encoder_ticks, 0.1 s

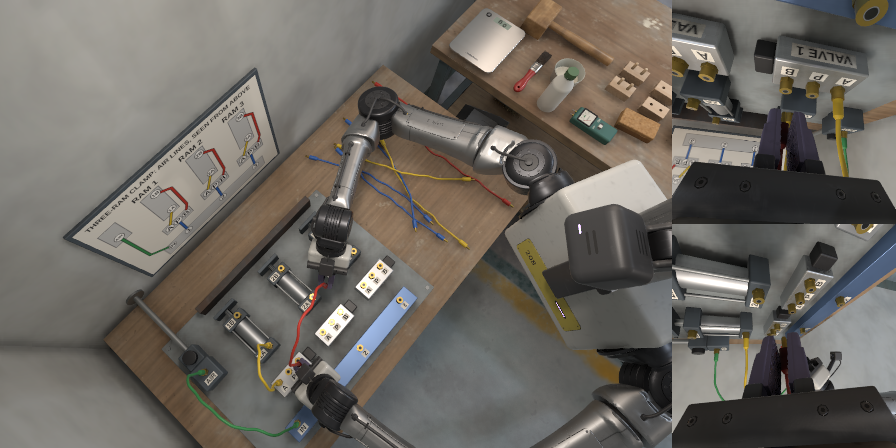R joints 62 57 -63 114 80 -64 -4, 522 -212 168, 31 48 -82, -83 56 1, 11. L joints 82 15 -94 71 90 -47 -10, 652 -41 116, 25 -52 -82, 90 44 0, 11. Torso joints 284. Base. Camera 571 -37 1170, -12 -28 -95, -92 38 0
2753,2694,1333,3345,2959,1320,2003,11,2978,2217,982,2856,3068,1512,1938,11,284,0,0,2048

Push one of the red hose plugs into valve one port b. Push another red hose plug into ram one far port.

2765,2646,1336,3219,2985,1315,1913,0,2973,2208,982,2844,3068,1514,1934,0,284,0,0,2048
